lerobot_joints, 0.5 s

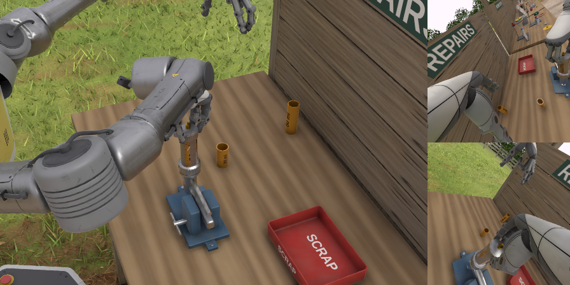R joints 107 45 -86 101 -83 46 -158, 532 81 237, 2 0 -100, 52 86 1, 33, tips 15 26 134, 26 76 135, 6 74 135, -11 47 60. L joints 57 78 -15 111 95 -89 15, 595 366 350, 0 -1 -100, -85 52 0, 104, tips 9 10 133, 26 -112 135, 6 -113 135, -11 -44 71. Torso joints 594. Base. Camera 638 -883 1036, -4 76 -65, 100 5 0
{"right_j1.pos": 107.0, "right_j2.pos": 45.3, "right_j3.pos": -86.2, "right_j4.pos": 101.0, "right_j5.pos": -82.7, "right_j6.pos": 46.3, "right_j7.pos": -158.0, "right_grip.pos": 32, "right_thumb_x.pos": 14.5, "right_thumb_y.pos": 25.8, "right_thumb_z.pos": 133.7, "right_index_x.pos": 25.9, "right_index_y.pos": 76.0, "right_index_z.pos": 135.5, "right_middle_x.pos": 6.0, "right_middle_y.pos": 74.4, "right_middle_z.pos": 134.7, "right_ring_x.pos": -11.3, "right_ring_y.pos": 46.9, "right_ring_z.pos": 60.0, "left_j1.pos": 56.7, "left_j2.pos": 78.1, "left_j3.pos": -15.2, "left_j4.pos": 111.4, "left_j5.pos": 94.6, "left_j6.pos": -88.8, "left_j7.pos": 15.4, "left_grip.pos": 100, "left_thumb_x.pos": 8.7, "left_thumb_y.pos": 10.1, "left_thumb_z.pos": 133.0, "left_index_x.pos": 25.9, "left_index_y.pos": -112.4, "left_index_z.pos": 134.9, "left_middle_x.pos": 6.5, "left_middle_y.pos": -112.6, "left_middle_z.pos": 135.3, "left_ring_x.pos": -10.5, "left_ring_y.pos": -43.7, "left_ring_z.pos": 71.4, "t1.pos": 593.8, "forward.pos": 0.0, "left.pos": 0.0, "turn_left.pos": 0.0}

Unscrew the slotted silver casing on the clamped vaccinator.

{"right_j1.pos": 106.8, "right_j2.pos": 45.3, "right_j3.pos": -86.1, "right_j4.pos": 100.9, "right_j5.pos": -82.7, "right_j6.pos": 46.2, "right_j7.pos": -158.4, "right_grip.pos": 17, "right_thumb_x.pos": 15.6, "right_thumb_y.pos": 52.1, "right_thumb_z.pos": 125.6, "right_index_x.pos": 23.9, "right_index_y.pos": 59.9, "right_index_z.pos": 131.4, "right_middle_x.pos": 6.1, "right_middle_y.pos": 63.1, "right_middle_z.pos": 130.6, "right_ring_x.pos": -11.5, "right_ring_y.pos": 46.2, "right_ring_z.pos": 59.8, "left_j1.pos": 56.8, "left_j2.pos": 77.9, "left_j3.pos": -15.4, "left_j4.pos": 111.3, "left_j5.pos": 94.5, "left_j6.pos": -88.9, "left_j7.pos": 15.4, "left_grip.pos": 100, "left_thumb_x.pos": 8.8, "left_thumb_y.pos": 9.9, "left_thumb_z.pos": 133.1, "left_index_x.pos": 25.9, "left_index_y.pos": -112.5, "left_index_z.pos": 134.8, "left_middle_x.pos": 6.5, "left_middle_y.pos": -112.6, "left_middle_z.pos": 135.3, "left_ring_x.pos": -10.5, "left_ring_y.pos": -43.9, "left_ring_z.pos": 71.8, "t1.pos": 593.8, "forward.pos": 0.1, "left.pos": 0.0, "turn_left.pos": 0.0}
